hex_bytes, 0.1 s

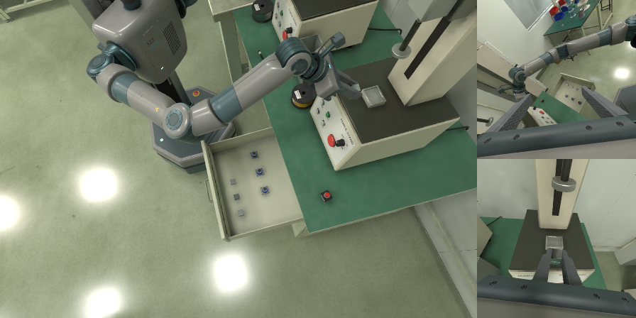R 266 663 473, 74 67 8, 10 0 -99, 24. L -4 479 743, -19 56 -80, -78 41 48, 128. Camera 1721, -10 92 38, 99 11 0

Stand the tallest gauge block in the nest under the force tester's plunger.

8197F7826800800800E4C800800800800800800000
